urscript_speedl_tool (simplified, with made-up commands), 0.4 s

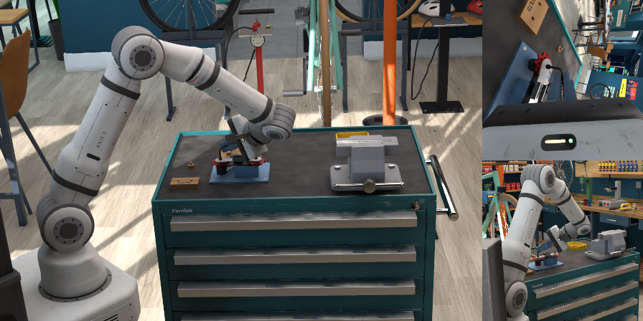R -85 768 1875, -58 50 64, -35 -87 36, 3. Base. Camera 856, -2 40 92, 100 6 0

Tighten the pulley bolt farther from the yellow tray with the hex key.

speedl(in_tool([0.003, -0.007, -0.008, 0.01, -0.49, 0.28]), a=5)
rq_move(255)
set_base([0.000, 0.000, 0.000])
